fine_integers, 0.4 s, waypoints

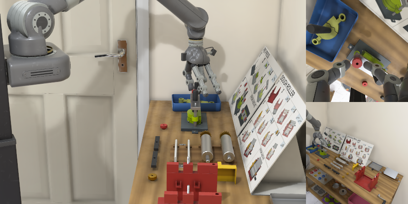R 729 112 931, 0 -1 -100, 7 -100 1, 32, tips 0 -29 175, 30 123 158, 0 27 178, -30 121 159. Base. Camera -260 -1647 1551, 39 86 -32, 91 -41 0
72947,11153,93133,31335,1169,23,3223,0,-2889,17548,3034,12338,15815,0,2664,17794,-3034,12113,15947,0,0,0

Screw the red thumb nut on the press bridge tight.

72965,11145,93177,27587,15005,16,3220,0,-2869,17539,3034,12445,15725,0,2631,17785,-3034,12508,15639,22,1,1
